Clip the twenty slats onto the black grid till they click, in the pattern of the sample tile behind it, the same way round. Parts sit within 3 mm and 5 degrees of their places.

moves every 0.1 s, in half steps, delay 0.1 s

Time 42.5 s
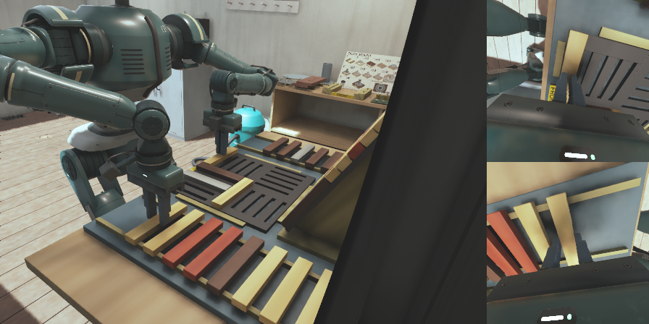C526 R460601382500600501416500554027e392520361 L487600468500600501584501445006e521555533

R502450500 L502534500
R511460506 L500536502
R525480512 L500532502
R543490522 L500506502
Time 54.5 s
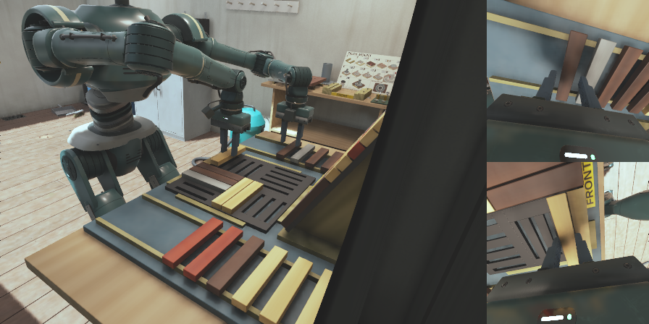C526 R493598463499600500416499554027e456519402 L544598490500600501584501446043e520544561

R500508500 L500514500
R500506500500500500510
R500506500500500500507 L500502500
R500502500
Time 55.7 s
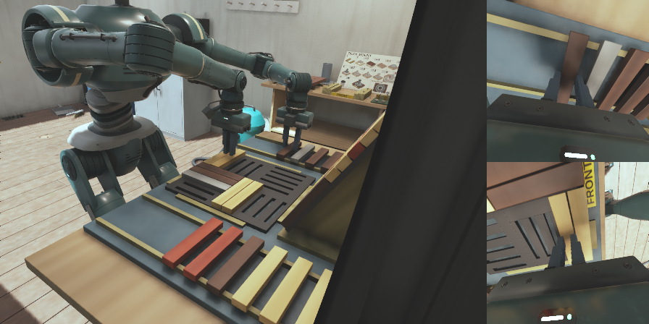C526 R493597463500600500416500554007e456519402 L544602490499600501584501446027e520545560

R500520500
R500526500
R500528500 L500494500500504500500
R500532500 L500486500500508500500
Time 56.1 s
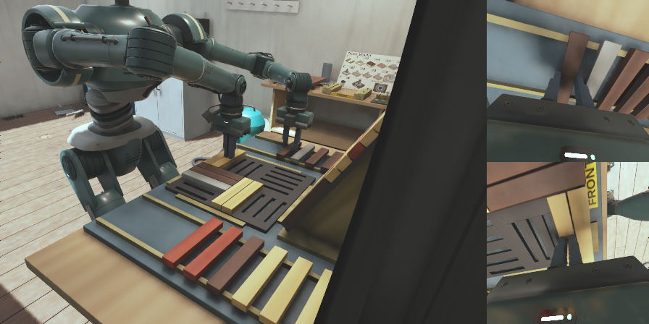C526 R493600463500600500416500554006e457521403 L544602490499600501584501446027e520545560

R500536500 L502484500500510500500
R500530500 L504484499500508500500
R500504500 L504484499500508500500
R500476498500500500536 L502484500500508500500
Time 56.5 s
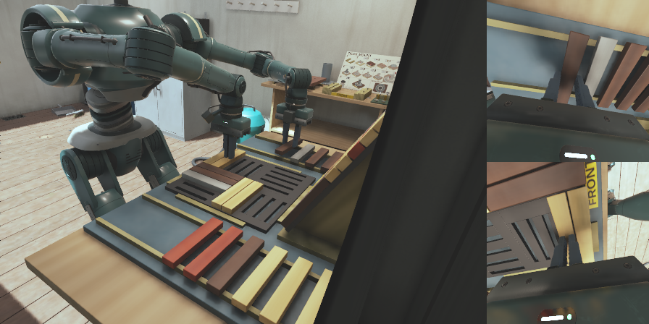C526 R493600463500600500416500554006e457521403 L544598490500600501581501441027e520544560

R497464486 L500482500500510500500
R494468467500500500500 L498480498500512500500
R492478438e469476455 L490482490500520500500
R490480414 L477484476500532500500
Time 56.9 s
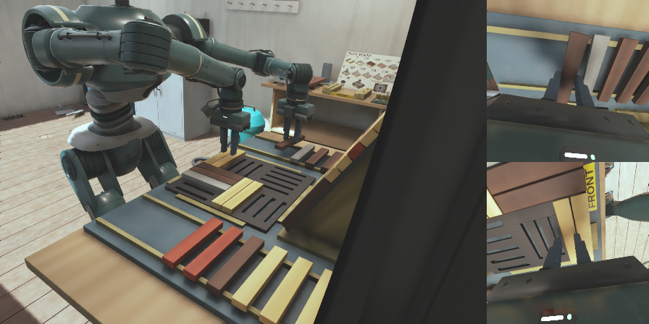C526 R493595460500600500416500554028e455518399 L544594490500600501576501435027e521543561

R485486401 L455486456500538500500
R484494395 L437490439500538500500
R485500391 L427494428500538500500
R485500391 L425498425500536500500
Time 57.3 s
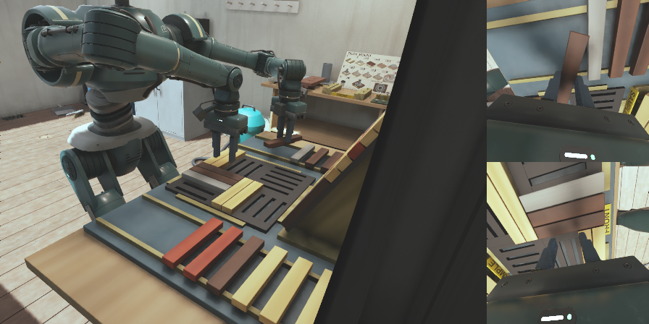C526 R490592439500600500416500554042e443514385 L535591481500600501556501417027e523543554

R486500393 L422500423500536500500
R486500393500500500500 L422500423500538500500
R486500393e438500461 L422500423500538500500
R484500393e441496469 L422500423500538500500
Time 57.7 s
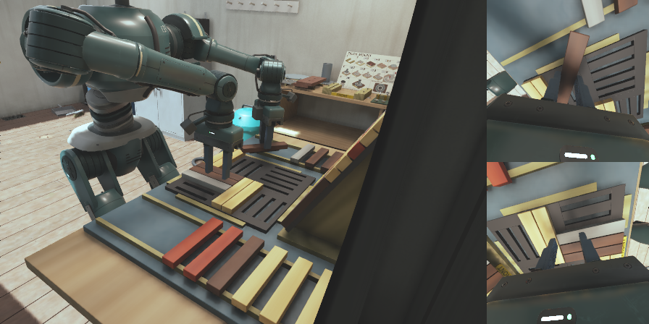C526 R487592416500600500416500554042e429515373 L518591464500600501531501405027e525545538

R486500393 L423500425500538502500
R486502393 L423500425498536502500
R486502393 L422500423498536500500
R484504397 L422500423500538500500
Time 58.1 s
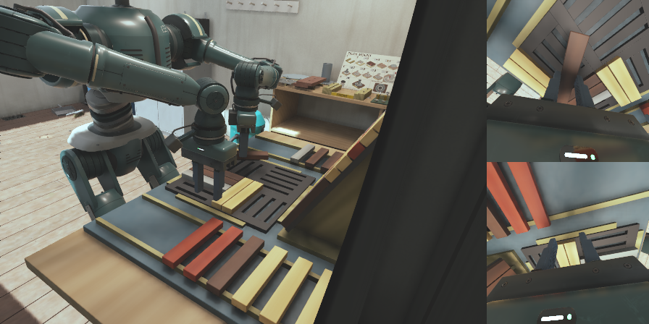C526 R484592392500600501416499554042e417516367 L502591448500600501503501400027e522546518

R487506409 L422500423500538500500
R490508427 L425502425498536500500
R495506450 L435510435498536500500
R496504470 L447514449498538500500
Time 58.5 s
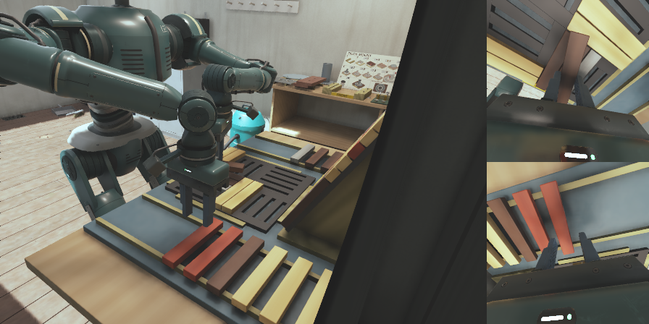C526 R481594372499600501416499554042e410518364 L485592431500600501475501403027e515545498

R498502488 L465518464498538500500
R500502498 L480518479500534500500
L490512492500522500500
hold
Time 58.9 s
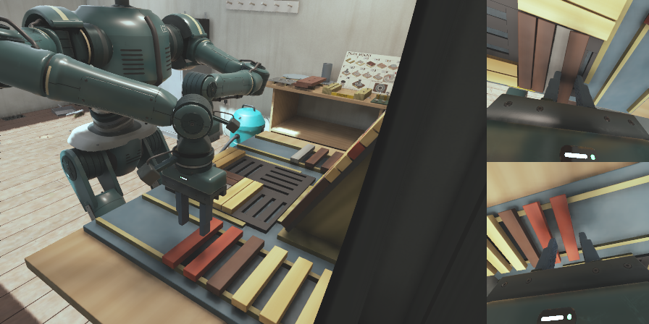C526 R481594368500600500416499554042e409519364 L476595422500600501449501414027e509545489

L500500500
hold
R500502500 L502502500
R502516500 L502516500
R502530502502500500500 L504528499500498500500
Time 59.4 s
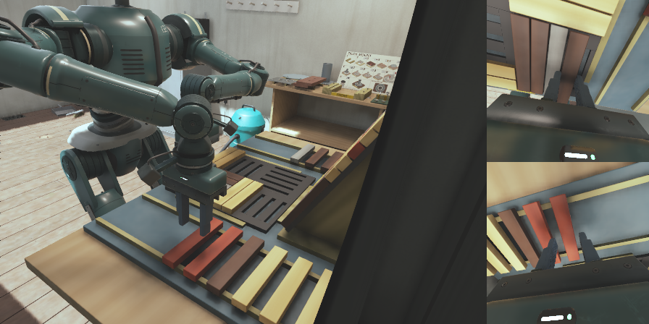C526 R481594368500600500416500554042e409519364 L476596422500600501446501416027e508545488

R500530502e506510501 L504526499
R500524500e504502501 L500516500
R500514500 L500508500
L500504500500500498510
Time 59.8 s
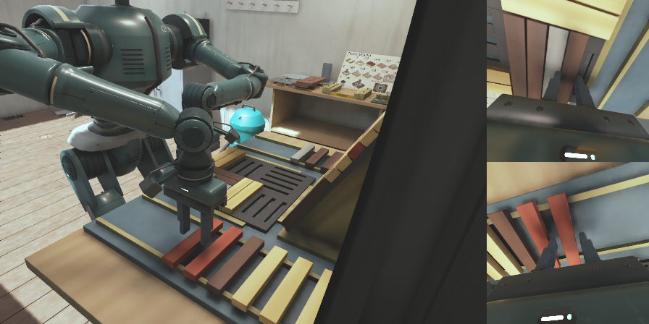C526 R481600368500600501416499554042e410521364 L476601422500600501446501416027e508547489

L502504500500500498507
L500502500500500500500
hold
R500500500500500500478 L502500500500498500500
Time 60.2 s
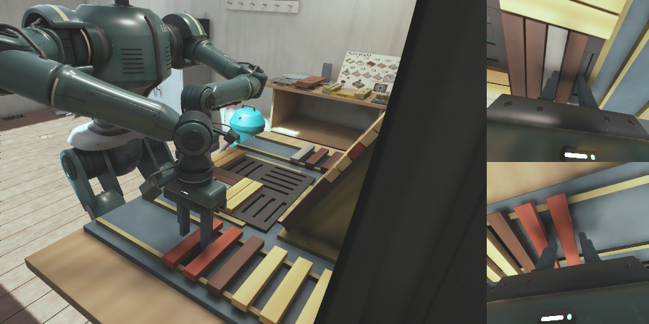C526 R481601369500600501416499554042e410521364 L476601422501600501446501416034e508547489

L502490500500484500500
L500480500500472500474
L498482500500466500500e498506500
L498492500500464500500
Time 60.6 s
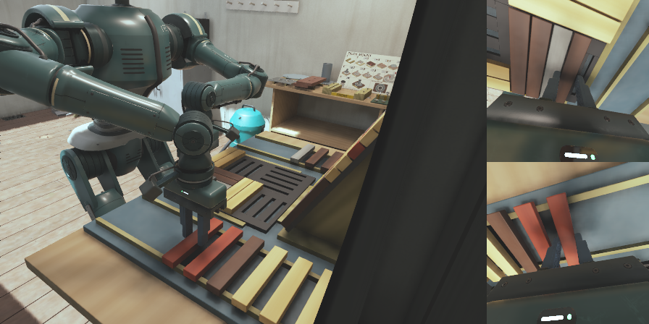C526 R481601369500600501416499554027e410521364 L477599422501600501456501410025e508547489

R500500500500500500492 L498504500500464500500
L500512500500468500500
L500522500500480500500
L500526500
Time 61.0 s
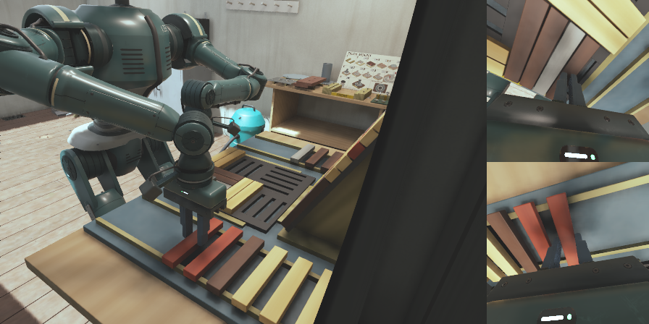C526 R481601369500600501416499554027e410521364 L476599422501600501481501402006e507549489

R502494500 L500528500
R502490498 L500534502
R502488498 L500536502502500502500
R502488498 L500532502
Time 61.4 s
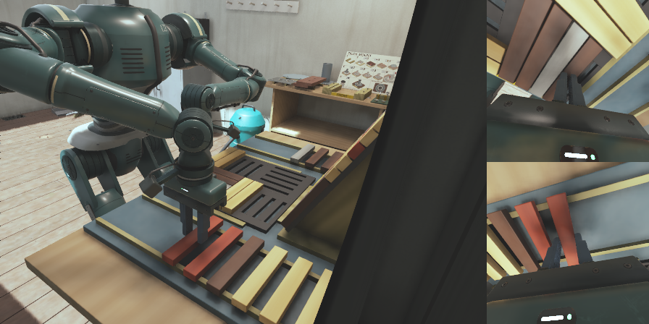C526 R481600369500600501416499554027e410520364 L476601422501600500484500401006e507550489

R502488498 L500506502
R502488498 L503478504502500500536
R500486500 L512464510500496500500
R500482502 L524462520498490500500
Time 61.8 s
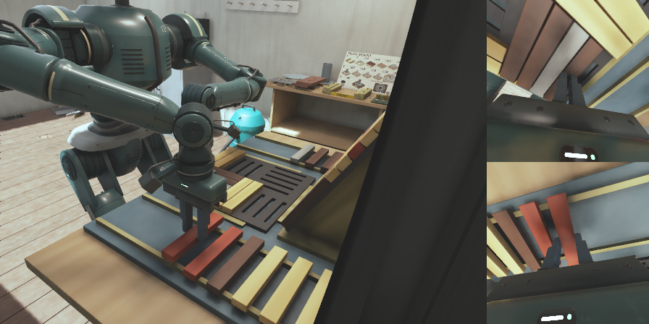C526 R481597368500600501416499554027e410519364 L477600422501600501484502401009e507549489

R500484500 L543474534500482502500
R500488502 L562480547500474500500
R503488514 L574488557500470500500
R506488531 L579494560500470500500e537504574
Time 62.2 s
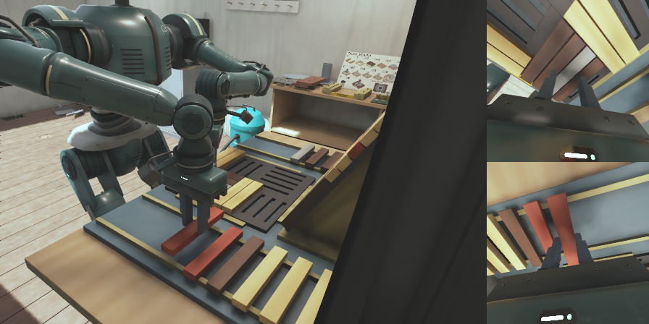C526 R481594369500600501416499554027e409518364 L486593429500600501497501400042e514547497

R513490559 L579498562502468500500e531508576
R518490582 L579500562502468500500
R520492596 L579500562500468500500
R521496600 L579500560500468500500
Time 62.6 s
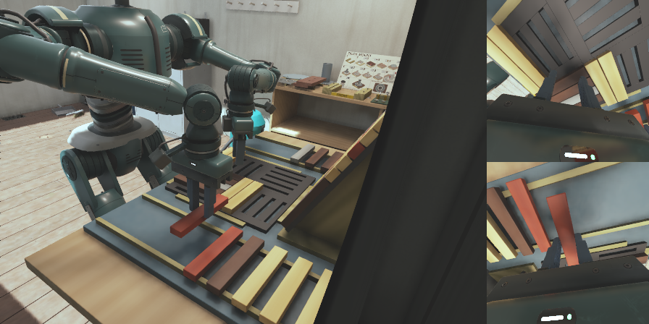C526 R484592380500600501416499554027e413516366 L503592442500600501521501402042e521547514

R522500602e551488523 L579502560500468500500
R522500602 L579502560500468500500
R522500604 L579500562500468500500
R522500604 L579500562500468500500
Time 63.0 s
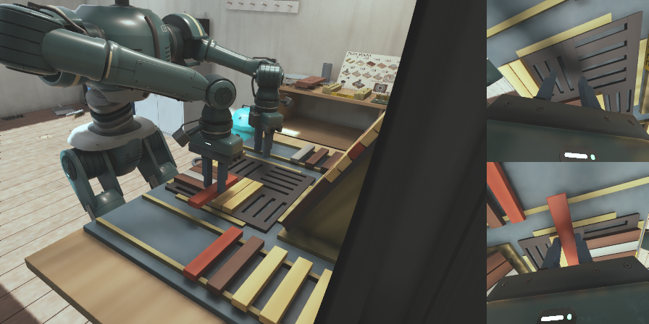C526 R488591403500600501416499554027e423514370 L520592456500600501544501410042e524546530

R522500602500500500500 L579500560500466500500
R522500602 L579502560502468500500
R522500602 L579502560502468500500
R522500602e562496559 L576502559500468500500
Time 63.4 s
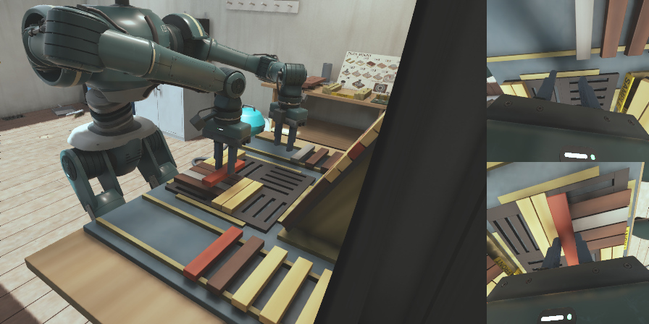C526 R493591425500600500416499554027e437514379 L537593470499600501565501424042e524545542

R522504602500500500500 L567506552500470500500
R521506600 L555510542500472500500
R519510586 L538510529500480498500
R516514570 L521508516500488498500
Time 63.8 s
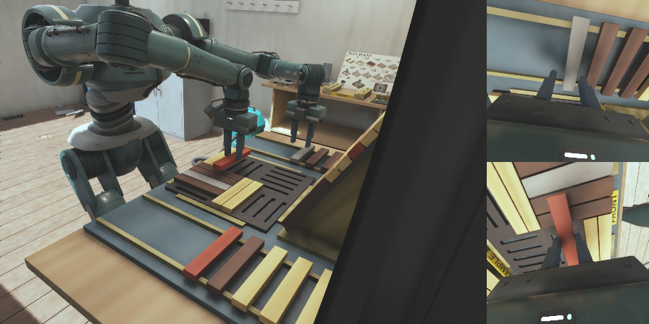C526 R497592447499600500416499554027e450515393 L552594481499600501581501441042e524543550

R511514547 L509504506
R505512527
R502508512 L500500500
hold
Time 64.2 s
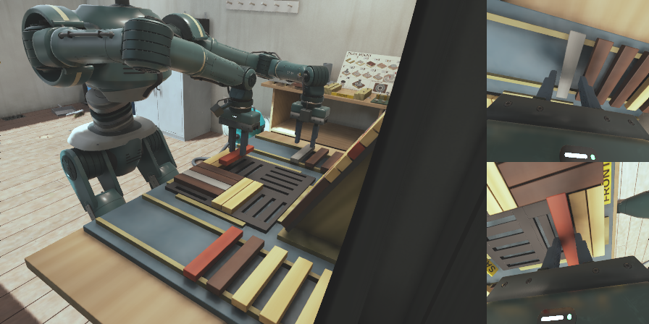C526 R500595459499600500416499554027e456517402 L555595483500600500584501446042e523544551

hold
hold
R500516498 L500522500
R500530498500498500500 L502540500
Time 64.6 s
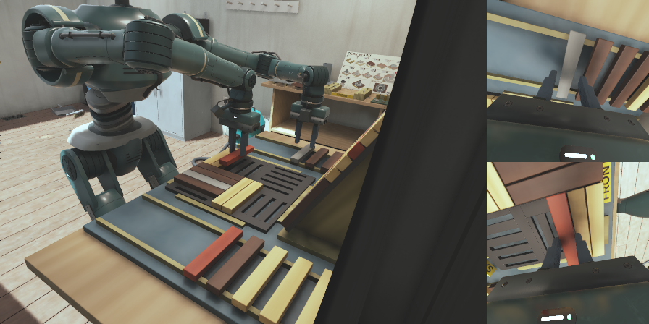C526 R500595459500600500416500554027e456518402 L555595483500600500584500446042e523544551

R500526500 L502540500
R500514500 L502526500500498500500
R500508500 L500514500
R500506500500500500510 L498506500
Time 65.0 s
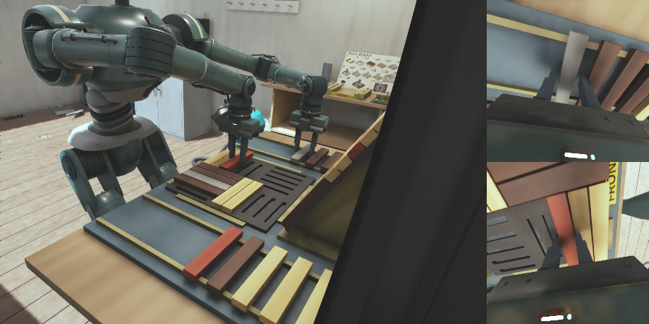C526 R500600459500600501415499553027e456520402 L555603484499600501584501446042e523546550

R500504498500500500507
L500500500
hold
R500500500 L500500500500500500478
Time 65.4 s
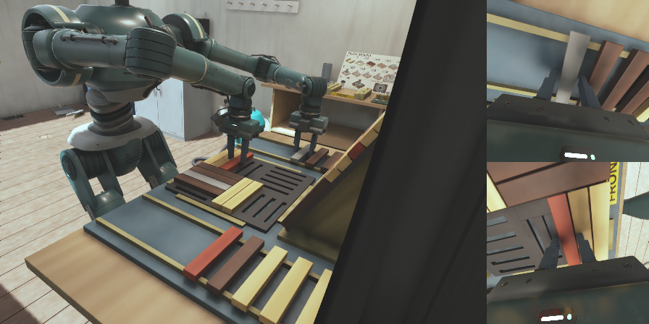C526 R500600459500600501415499553034e457521402 L555603484500600501584501446042e523547551

R500490500
R500480500500500500474
R502482500
R502492500
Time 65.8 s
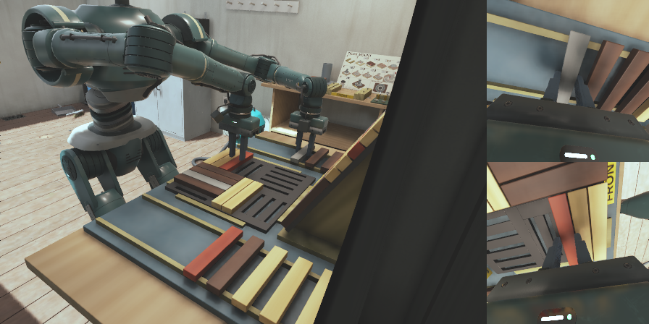C526 R500598459500600501415499553021e456520402 L555603484500600501584501446027e523547551

R500504500
R500512500 L502500500500500500492
R500520500
R500526500 L500498500500502500500
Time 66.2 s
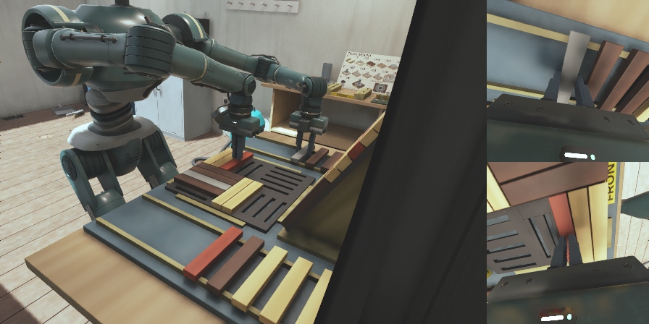C526 R500599459500600501415499553006e456520402 L555603484499600501584501446027e523547551

R500528502 L500484500500508500500
R500532500 L500472500500514500500
R498534500 L502468500500518500500
R498530500 L502470500500518502500
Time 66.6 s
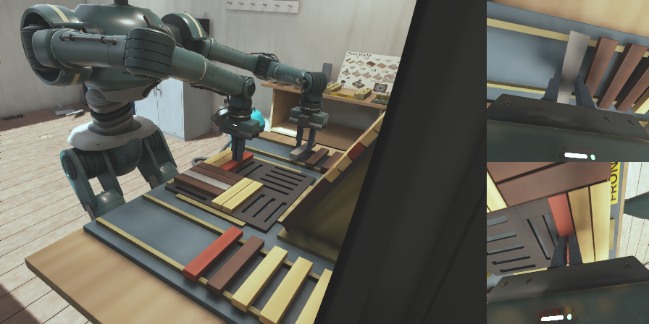C526 R500600459500600500415500553006e457521403 L554599484500600501580500440027e523545551

R498504500 L501476494500516502500
R500476498500502500536 L495482487500518500500
R499462484500502500500 L487482474500526500500
R495464464 L479482463500534500500
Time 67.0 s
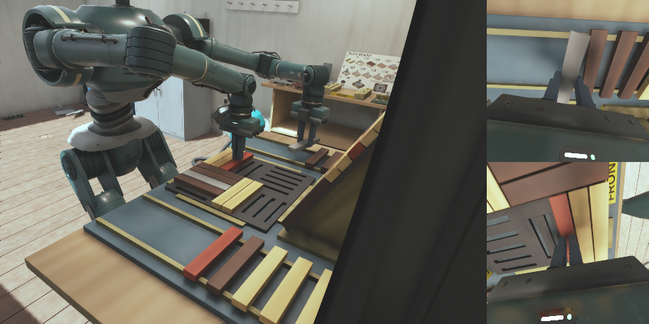C526 R500597459500600500416500554011e456520402 L554594482499600501571501429027e524543550

R493478432 L478488457500538500500
R492482406 L478492457500538500500
R490488394e449486436 L477496455500538500500
R490494394e448488443 L475498456500538500500
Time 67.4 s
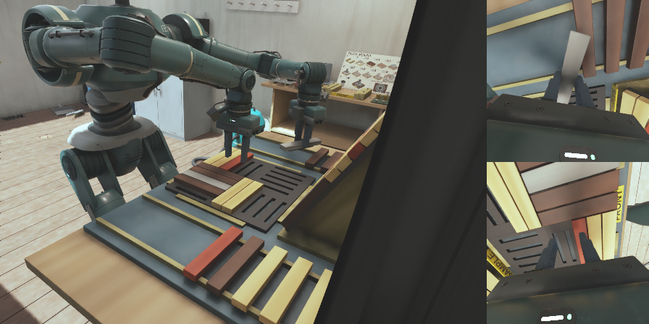C526 R498593442500600500416500554042e450516392 L549591472499600501548501412027e525542543

R490500394 L477498455500538498500
R490500394 L477498455500540498500
R490500394 L475500456500540500500
R490500394 L475500456498538500500
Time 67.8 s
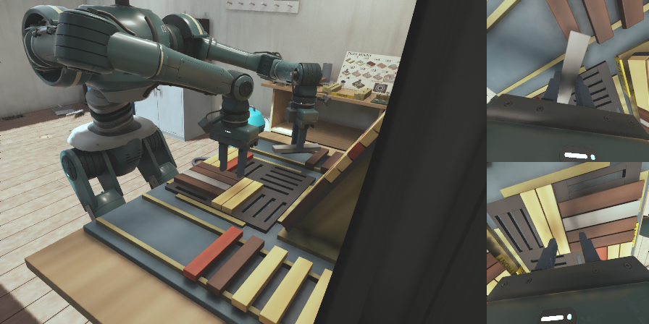C526 R496592419500600500416500554042e438515380 L544591463500600501520501402027e525542535

R490502394 L478500457498538500500
R490500394500500500500 L478502457500538500500
R490500394 L477502455500538500500
R492500394 L475502456500538500500
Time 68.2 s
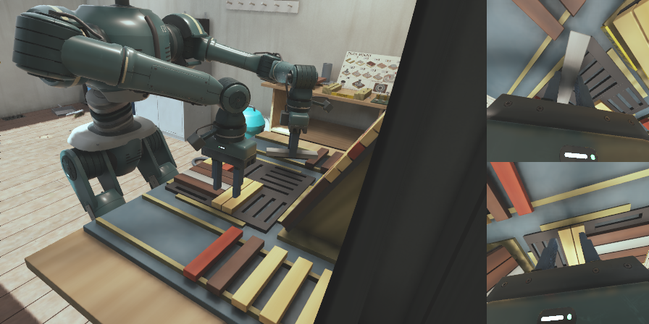C526 R494592396500600501416499554042e427517372 L539591453500600501491501400027e525542527

R492502396e475502486 L475506456500538500500
R490502396 L478512457500538500500
R492504404 L481516463500538500500
R492508418 L484520470498538500500
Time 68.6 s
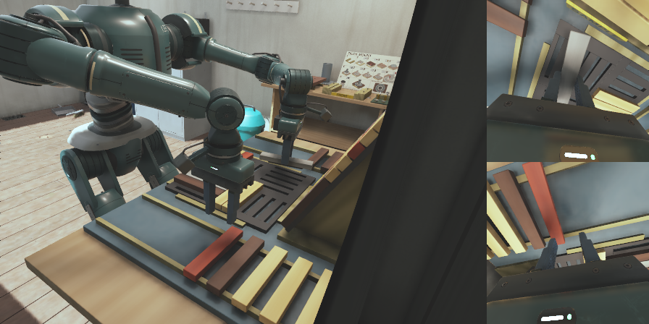C526 R492593373500600501416499554042e421518369 L534593444500600501462501407027e523542518

R495508442 L488520480498528500500
R496506466 L494516489500516500500
R499504486 L497508494
L500502498500502500500
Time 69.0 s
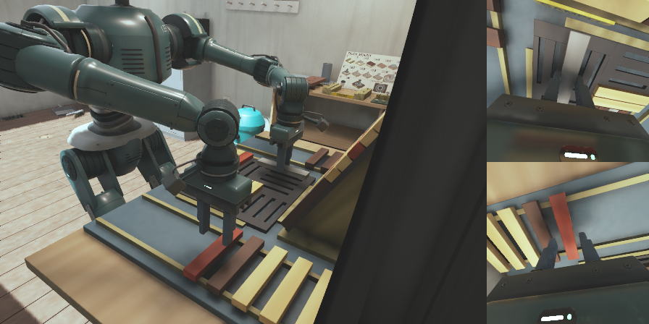C526 R491594362499600501416499554042e419520368 L532597440500600501446501416027e522543513

hold
hold
R500516500 L500514500
R500530500 L500530502
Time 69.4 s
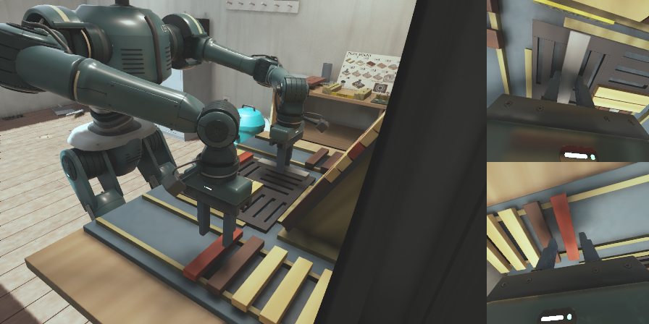C526 R492595362500600500416500554042e419521368 L532597439500600501446501416027e522543513

R500534500 L500532502
R500524500 L502520500
R500514500 L500512500
L500506500500500500510
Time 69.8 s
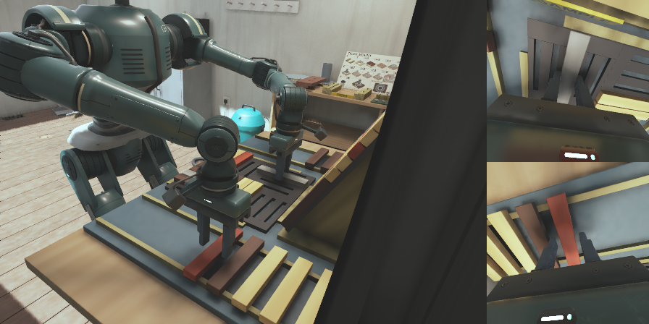C526 R491601362499600500416499554042e420524368 L532603440500600501446501416027e521545513

L500502500500498500507
R500500500
hold
R500500500502500500478 L500496500500498500500
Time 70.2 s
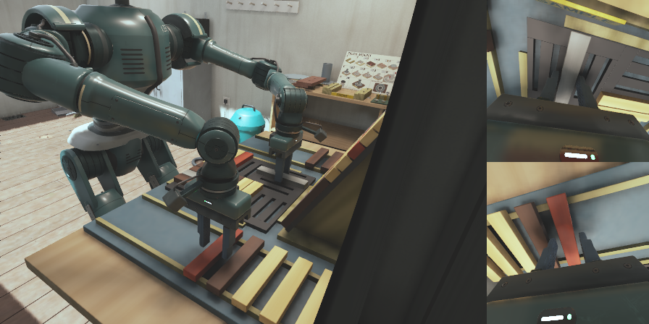C526 R492601362500600500416499554042e420524368 L532603440500600501447501415034e521546513

L500480500500486500500
L500464500500472500474
L500470500500466500500
L500488502500466500500
